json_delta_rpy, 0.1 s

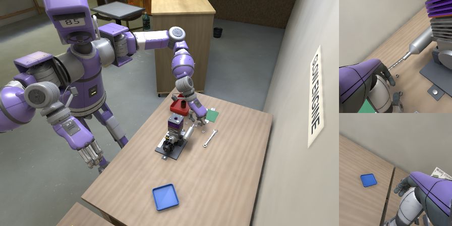R 428 -273 261, 0 0 -100, 100 -1 0, 69, tips 15 5 125, 21 89 125, 4 89 126, -12 89 122. L 516 260 21, -1 0 -100, -100 4 1, 9, tips 18 -29 107, 18 -65 108, 7 -43 74, -10 -40 66. Base. Camera 876 -425 796, -46 58 -68, 79 61 -1

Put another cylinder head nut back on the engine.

{"left": {"position": {"x": 0.5, "y": -0.8, "z": -5.1}}}
